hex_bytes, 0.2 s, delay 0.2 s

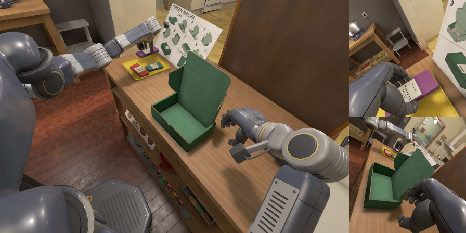R 187 397 270, -5 97 23, -20 -24 95, 36, tips 15 21 124, 21 73 126, 4 72 125, -13 73 122, -28 75 109. L -124 554 970, 8 99 13, 62 5 -79, 48, tips 16 -18 124, 21 -81 125, 4 -79 125, -13 -79 122, -27 -78 109. Base. Camera 1485, 6 77 63, 100 -7 0

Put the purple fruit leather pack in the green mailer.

8058027FC8008008009FB80080080080080080080080080080080080080080080075F9096C67D180D942A857EB8048058008008007FC7F780F800800800800800800800800800
